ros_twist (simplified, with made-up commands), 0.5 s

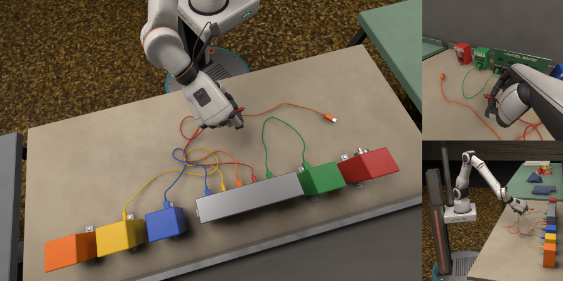R 553 -250 927, 14 49 -86, 96 -29 -1, 0, tips 25 51 154, 26 77 157, 9 64 89, -14 62 79, -31 59 72. Base. Camera 753 -469 1510, -29 16 -94, 60 80 -4

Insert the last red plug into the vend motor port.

twist: {linear: {x: 0.000, y: 0.002, z: 0.000}, angular: {x: 0.00, y: 0.00, z: 0.00}}
gripper: {position: 0.000}
thumb: {thumb_x: 0.000, thumb_y: 0.000, thumb_z: 0.000}
index: {index_x: 0.000, index_y: 0.000, index_z: 0.000}
middle: {middle_x: 0.000, middle_y: 0.000, middle_z: 0.000}
ring: {ring_x: 0.000, ring_y: 0.000, ring_z: 0.000}
little: {little_x: 0.000, little_y: 0.000, little_z: 0.000}
cmd_vel: {linear: {x: 0.077, y: 0.108}, angular: {z: 0.000}}
